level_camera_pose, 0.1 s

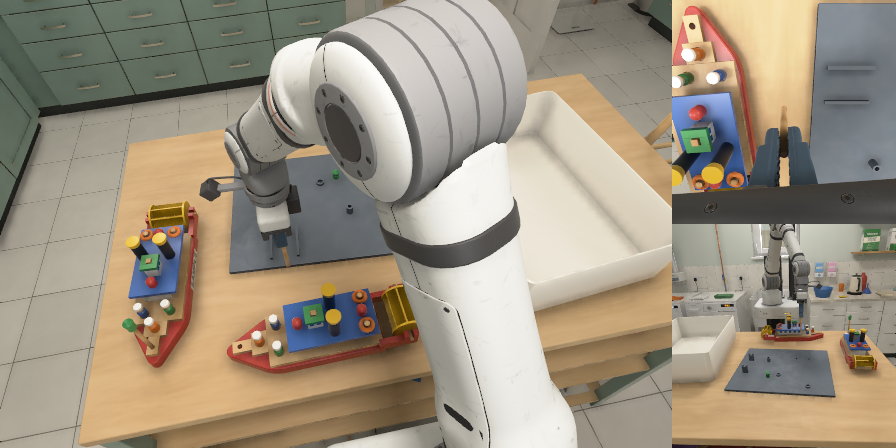R -127 609 441, 0 100 0, -20 0 98, 7. Base. Camera 796, -4 79 61, 100 5 0
R468652360500600500480500598007 B500500500

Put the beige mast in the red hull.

R461652348500600500480500598000
